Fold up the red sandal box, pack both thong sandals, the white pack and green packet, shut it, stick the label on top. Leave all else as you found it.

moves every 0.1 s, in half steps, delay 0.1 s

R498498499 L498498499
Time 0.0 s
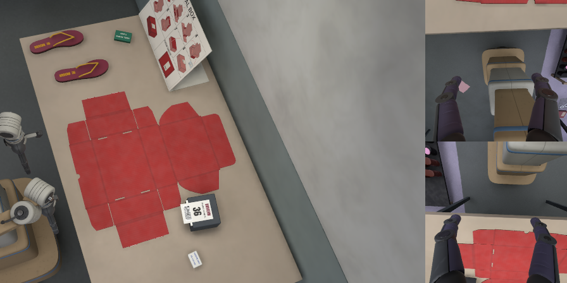C565 R436906344500600500463500593126t500426646i500574647e384859305 L406905395500600500537500407126t500575646i500426647e347858422

hold
Re506502489
hold
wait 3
B505500499
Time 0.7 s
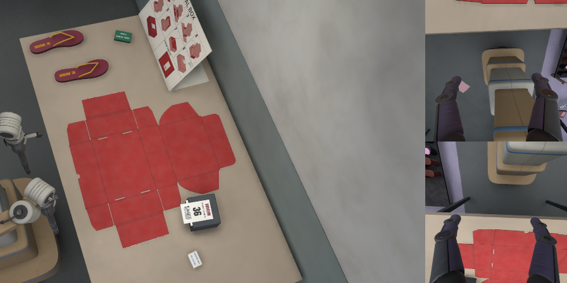C565 R436906344500600500463500593126t500426646i500574647e385859303 L406905395500600500538500407126t500575646i500426647e347858422

B513499498
B522499497
B529499496
B535499495
B540498494
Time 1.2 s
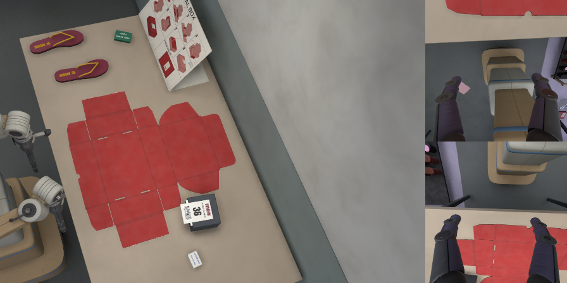C565 R444906346500600500464500593126t500426646i500574647e393859306 L414905398500600500537500407126t500575646i500426647e356858424

B544498494
B545498494
B545498494
B543498494
B538498494
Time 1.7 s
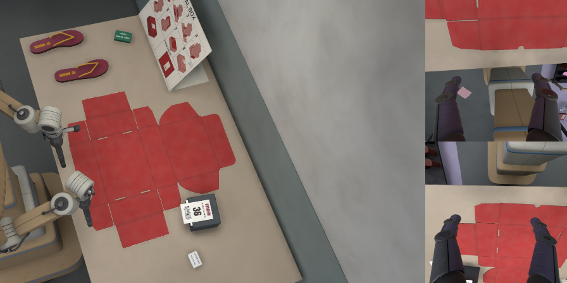C565 R466906351500600500466500594126t500426646i500574647e414859313 L438905404500600500535500406126t500575646i500426647e379858432

B533498495
B527499497
B519500498
B510500498
hold
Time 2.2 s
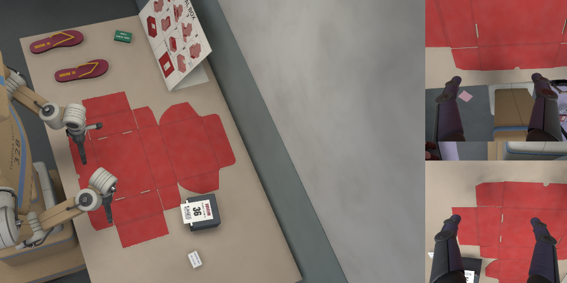C565 R482906355500600500467500594126t500426646i500574647e428859317 L454905408500600500533500406126t500575646i500426647e396858437

hold
hold
hold
hold
L503496503501502498500
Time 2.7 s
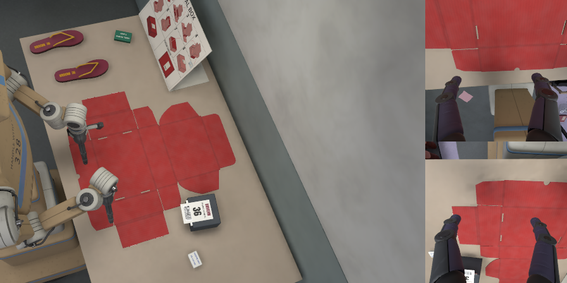C565 R482906355500600500467500594126t500426646i500574647e429859317 L455905408500600500533500406126t500575646i500426647e397858437

L520490516508514486500
L554476536522536467500
L588456549534562451500
L603436549543584441500
R498498499 L592426536550602439500
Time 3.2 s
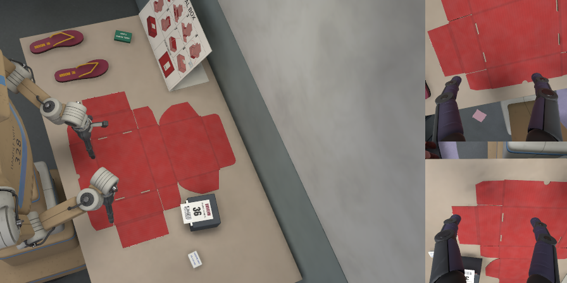C565 R482906355500600500467500595126t500426646i500574647e429859317 L467900415523597512508510401126t500575646i500426647e401856447

L556434515552612448500
L512456503549614464500e510428623
L470480502545606481500e497424609
L442504507536588497500e486432587
L435516511528568506500e480446565
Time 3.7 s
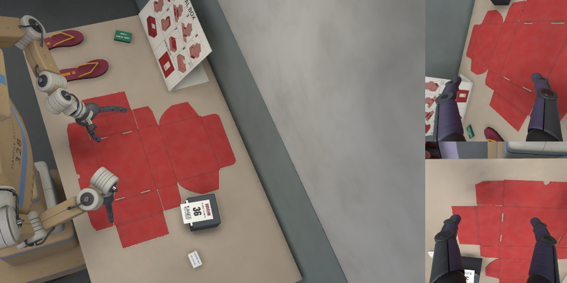C565 R482906355500600500467500595126t500426646i500574647e429859317 L480886421569573500438559449126t500575646i500426647e408838480

L445516510517544507500e483464541
L468508504507520504500e490480520
L490502499501506502500e498494506
hold
hold
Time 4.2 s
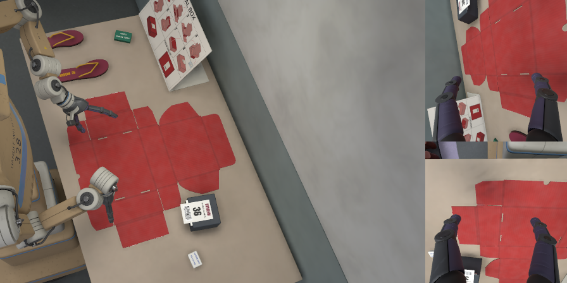C565 R482906355500600500467500595126t500426646i500574647e429859317 L469889423564576487424562482126t500575646i500426647e405829490

hold
hold
L497498497
L495496495
hold
hold
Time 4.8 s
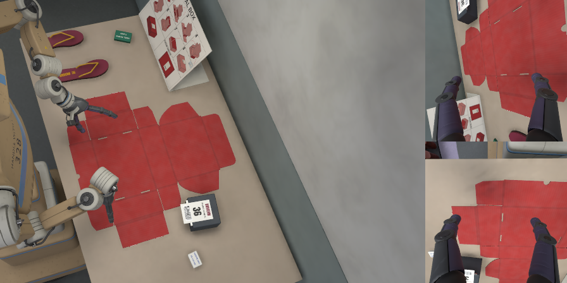C565 R482906355500600500467500595126t500426646i500574647e429859317 L469889422564576487423562482126t500575646i500426647e405829490

hold
R506494502501500496500
R535480510503496482500
R577454528505490460500
R609424549513484439500e580492464
R617398565520474427500e603482452
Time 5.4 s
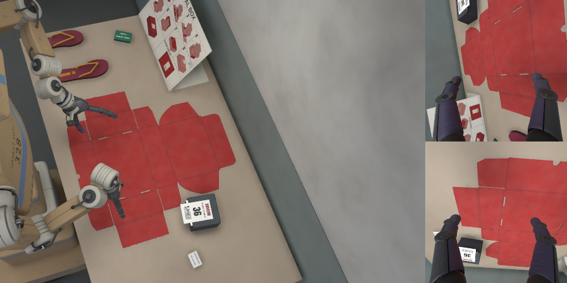C565 R495899360521598503463505593126t500426646i500574647e435859314 L469889422564576487423562482126t500575646i500426647e405829490

R590392573525462430500e615468438
R551406564524452444500e622450428
R511442534513450466500e611438427
R487480494502456484500e597428427
R478510459494466500500e577430432
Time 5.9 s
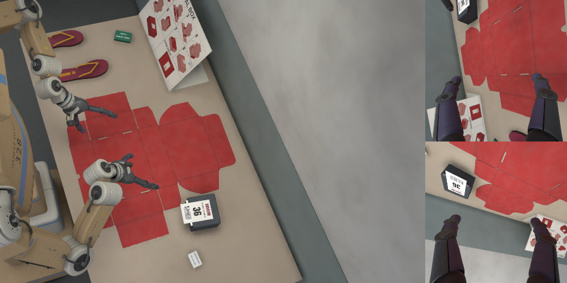C565 R512877375558574534436516575126t500426646i500574647e464848298 L469889422564576487423562482126t500575646i500426647e405829490

R481522443487478509500e552440448
R487518451489490509500e532458467
R493508473495496505500e514478485
hold
R498498499
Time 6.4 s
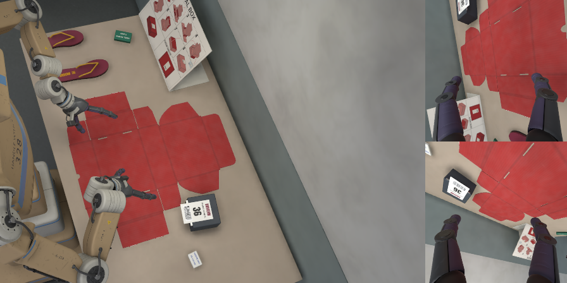C565 R508882365550579536425518564126t500426646i500574647e476836285 L469889422564576487423562482126t500575646i500426647e405829490

hold
hold
hold
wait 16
R496494501499500502500t500501500i500499500 L499496498500502500500t500499500i500501500
R488484513504498507500t500512500i500488500e517488513 L503486488503516497500t500488500i500512500
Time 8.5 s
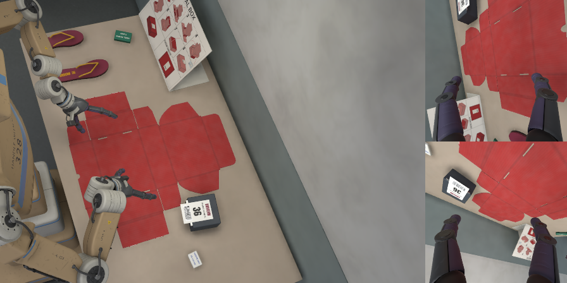C565 R508882365550579536425518564126t500426646i500574647e477836285 L469889422564576487423562482126t500575646i500426647e405829490

R480474526509496511500e527474514 L508474479506532493500i500512500
R478472527511494513500t500510499i500490499e528468512 L509468475508540492500t500490500i500511500
R479472525510494515500t500507499i500490499e528466510 L507468475508540494500t500493500i500511500
R478472521508496517500t500506500i500489500e528464510 L504470478509540496500t500494500i500511500
R477474514506498516500t500505500i500488500e526464509 L503472482509538496500t500495500i500511500
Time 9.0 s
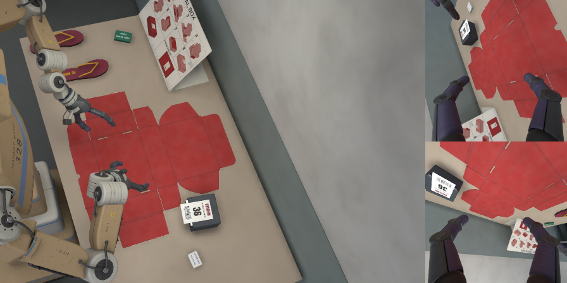C565 R503876372539581544422504562099t500441646i500557646e483829288 L471882416562574472425566510098t500559647i500444647e409824491

R476476510505498518500t500506500i500488498e521468506 L499474487511538497500t500494499i500511499
R479480502503500518500t500507500i500488494e517472505 L493476494513536499500t500493500i500511495
R480480497499500518500t500508500i500487487e517470505 L490476499514536502500t500492500i500512490
R479482492497502518500t500508499i500488486e517468507 L489480503513534504500t500492499i500513485
R481484486495504517500t500508495i500496493e518464503 L488482507515532504500t500492496i500504493
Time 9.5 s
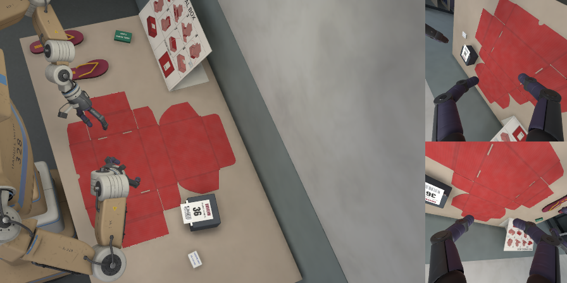C565 R498870373525585547422490562067t500452646i500535637e488821290 L470876414551577461435564542068t500548646i500463640e414815493

R483484481493506519500t500508492i500497496e520456501 L484482512515532504500t500492492i500503494
R484484475491508518500t500509489e519454499 L483482518517530507500t500491490
R485484471491510518500t500509492i500500499e516454496 L481482524519528507500t500490490i500499500
R487484465489512518500t500507500i500493498e514454495 L478480527518528509500t500492498i500505498
R488484461487514517500t500498503i500500499e512452495 L476478533518526509500t500504503i500501499
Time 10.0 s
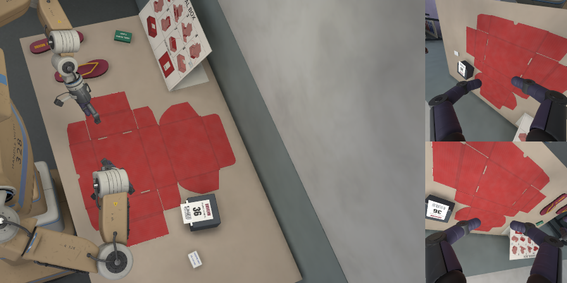C565 R494867367514591539430482569048t500467634i500531631e493809290 L466872419535585461448552568048t500533634i500468632e419804495

R488484459487516517500t500500497i500501500e510448494 L477478539520522510500t500502499
R489482458485516517500t500502496i500498499e508448492 L476478543522520512500t500499494
R490480454483518516500t500507497i500490497e507448491 L475476545521518514500t500495498i500507498
R492480452483520516500t500501497i500502501e503448488 L475472547521516514500t500501500i500499500
R491478450483524516500e501450488 L472468550521516514500t500500498i500498500e505442495
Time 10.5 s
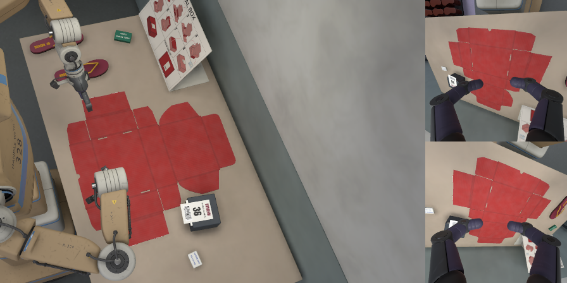C565 R491863355505597525445482581037t500471633i500524629e495796287 L459866431519594473459533585042t500531633i500472630e420793496

R490478447484524514500e499452489 L472468550521514514500t500500497e504430493
R489486451484522512500e497460489 L469478543519510514500e504438493
R486502461487520511500i500501500e497474495 L464494532517508513500e507458491
R483526472490514508500e500488500 L458520515512506510500e509482490
R478548483493508504500e502498507 L455544498507504506500e512512495
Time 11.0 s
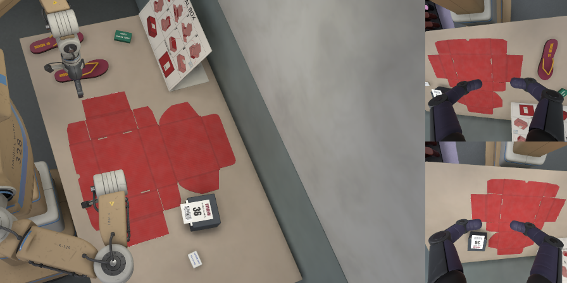C565 R488861342497599512465488593046t500468630i500531631e495784284 L451862443505599488466513593046t500532630i500469630e420778495

R473566493e506506514 L448566484503502503500
R474570497e505516518 L451572476
R482544499 L467544483
L486512492
R496498499 L497498497
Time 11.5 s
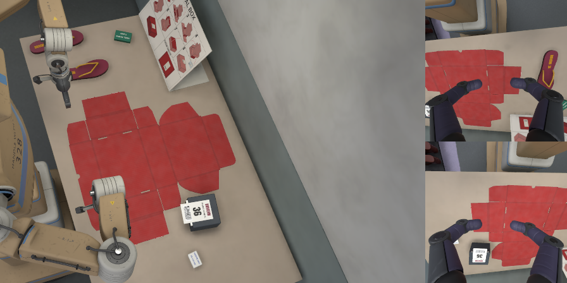C565 R483876341496600509467490594046t500468630i500531631e496786287 L440877440503599490467510594046t500532630i500469630e424786493

R498498499
hold
R498502499e501512498 L500502500e498514501
R498512499e499532498 L498512499e497532503
R498524499e499546496 L496524499e495546503
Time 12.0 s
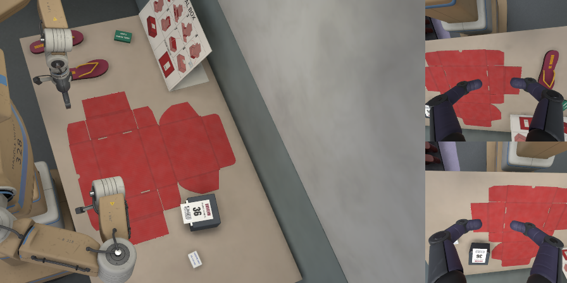C565 R483877341496599509467490594046t500468630i500531631e496788286 L440878439503599490467511594046t500532630i500469630e424787493

R498532499e499552496 L498534499e495554503
R498542499e499560498 L498542499e495562503
R498546499e499562498 L498544499e498562501
R498546499e499560498 L498546499e498560501
R498540499e499556498 L496542499e498554501
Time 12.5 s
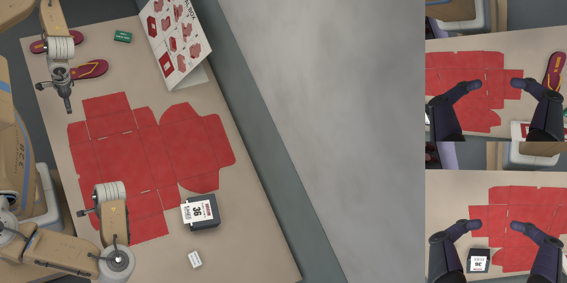C565 R483888341496599509467490594046t500468630i500531631e495803285 L440889439503599490467511594046t500532630i500469630e423803494

R496538499e499552498 L496538499e498552499
R496532499e500544500 L498532499e500544500
R498536499e500548500 L500536500e500548500
R498542499e500552500 L498542499e500554500
R498542499e500554500 L496542499e500554500
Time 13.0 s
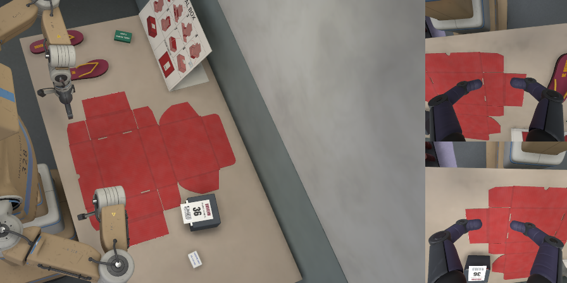C565 R483900341496599509467490594046t500468630i500531631e495817285 L440900440503599490467511594046t500532630i500469630e422817494

R498542499e498554499 L498542499e500554500
R498540499e500552500 L498540499e500552500
R498540499e500552500 L498540499e500552500
R496540499e500552500 L497540497e500554500
R496540499e500550500 L499540498e501552498
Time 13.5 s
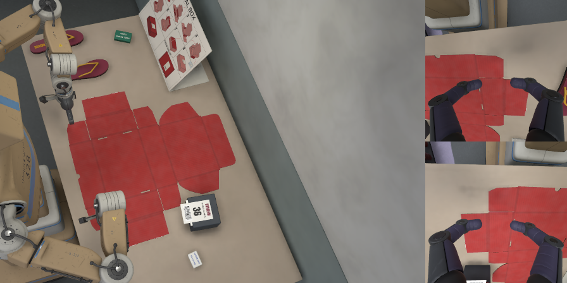C565 R483912341496599509467490594046t500468630i500531631e495831285 L440913440503599490467511594046t500532630i500469630e422831494

R498538501e500544500 L498538499e500548500
R498532499e502538501 L498532499e500540500
R498534499e502538501 L498534499e502538501
R498538499e502540501 L498538499e502540501
R498536499e502538501 L498536499e502540501
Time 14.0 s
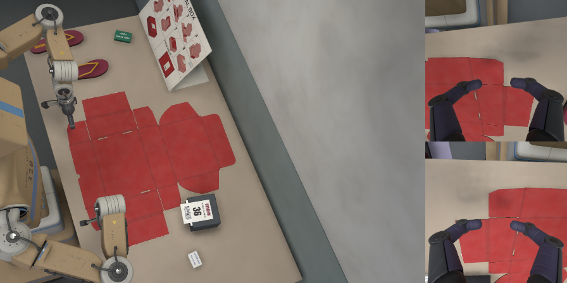C565 R483923341496599509467490594046t500468630i500531631e495843285 L440923439503599490467511594046t500532630i500469630e422844494

R498524499e504530501 L498524499e504532501
R498516499e504524501 L498516499e504522501
hold
hold
hold
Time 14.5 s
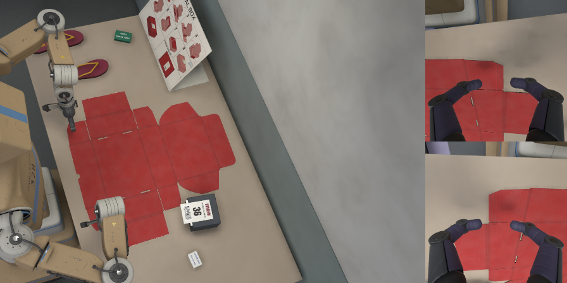C565 R483928341496599509467490594046t500468630i500531631e496850285 L440928440503599490467511594046t500532630i500469630e423851494

hold
hold
R499522502e499506504 L501520496e505508495
R502542507e500510506 L504540495e506514493
R502546507e502510509 L505544495501500498500e507512491
R503540505e502506509 L505538495e508506492
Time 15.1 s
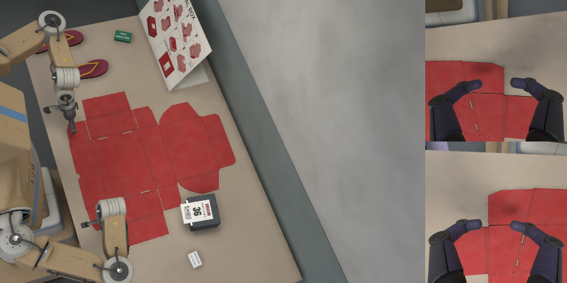C565 R484934342496600509467490594046t500468630i500531631e496852287 L441934439503599490467510594046t500532630i500469630e424853493

R499530504e502504507 L502530494e508504492
R497520503e500502506 L499520496e505504495
R498510501e499502502 L499508498e502500499
R498504501502500501500e500502500 Le498502501
hold
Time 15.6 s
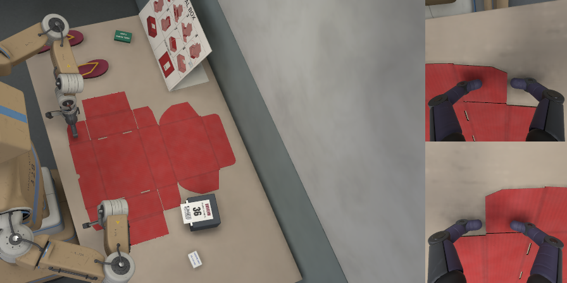C565 R484940342497600509467490594046t500469629i500531631e496852288 L442940438504600491467510594046t500532629i500469630e425853492

Rt500500502
Lt500500502
R496502507 L502502492
R494502515t500500503 L504502485e513496489
R491502516 L503502482e516494486
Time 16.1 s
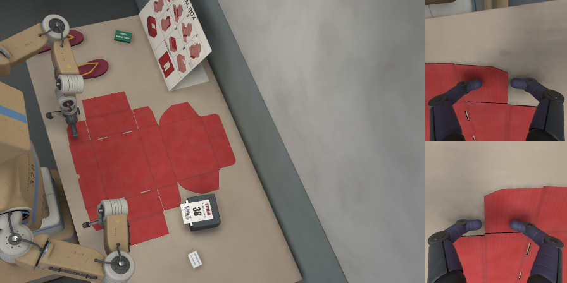C565 R484940343496600509467490594046t500468629i500531631e496852289 L442940437504600491467509594046t500532629i500469630e426853491

R489500516 L503500482t500499502e513494489
R492494512 L502492486e508492494
R493484511t500503502e504484507 L501484488t500497502e505488497
R493476509t500505501e506468510 L501476488t500495500
R493470511t500507499 L499468487t500493499e510470494
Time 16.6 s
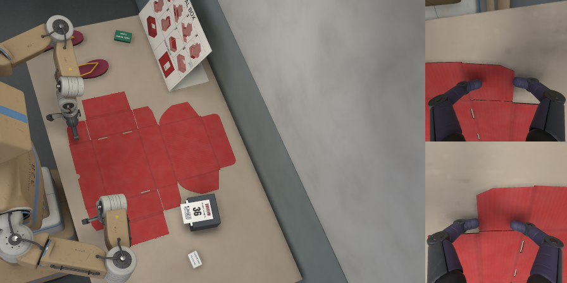C565 R483938346496600509467490594051t500463633i500531631e497850292 L443938435503600491467510594051t500537633i500469630e430850489

R492462512t500509498 L500462485t500491498e513460489
R489458518t500510496e505466514 L503458480t500490498e516460488
R487454525t500511496e505456526 L507454473t500489497e520462481
R484452535t500513495e505458535 L510452463t500488496e523460475
R481454545t500515495e505462543 L515454454t500486495e531454463
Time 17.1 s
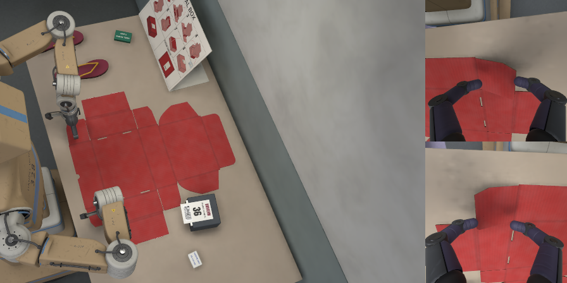C565 R482928349497600509467491594054t500461633i500531631e499841295 L444928432503600492467509594053t500539634i500469630e433840486

R479462554t500516495e500458554 L517462445t500484495e533456455
R476474564t500516496e498468562 L522474436t500483496e534474451
R475490570t500515499 L524490430494500498500t500484499e534496451
R475508568510500503500t500509503 L523508432490500497500t500490501e528516460
R477520560515500504500t500501506 L520520437485500496500t500500506
